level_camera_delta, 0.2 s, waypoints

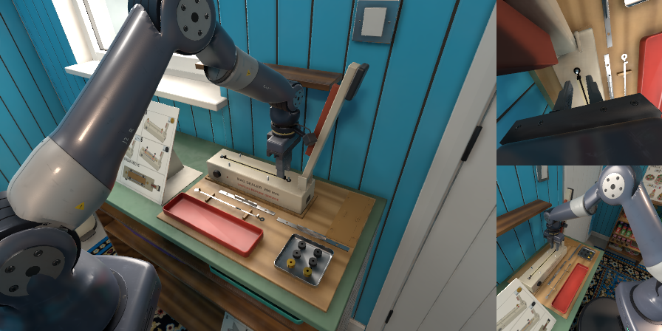R 73 488 641, 0 100 0, -55 0 -84, 28. Base. Camera 600, -3 59 81, 100 6 0

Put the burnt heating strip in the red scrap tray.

R500500499500500500500 B500500500
